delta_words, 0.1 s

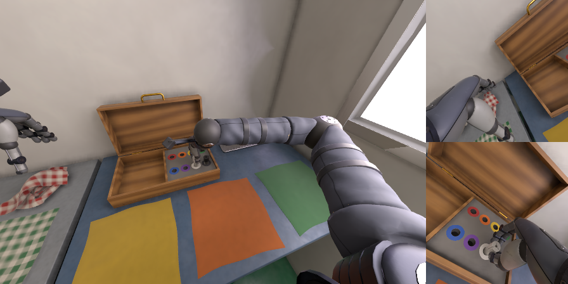R -67 393 410, -3 100 4, -33 -5 94, 15, tips 15 31 124, 24 62 126, 7 61 124, -11 42 56, -22 42 51. L -423 224 258, 0 100 0, 34 0 -94, 96, tips 15 12 123, 21 -106 124, 4 -106 125, -13 -107 122, -28 -104 102. Base. Head -20 37. Camera 479, 0 61 80, 100 0 0

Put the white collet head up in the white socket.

R down 5 tipaway 0 close 15t502511497i499493498m500496498r500501500l500500500 L right 0t500500500m500500500 B500500500
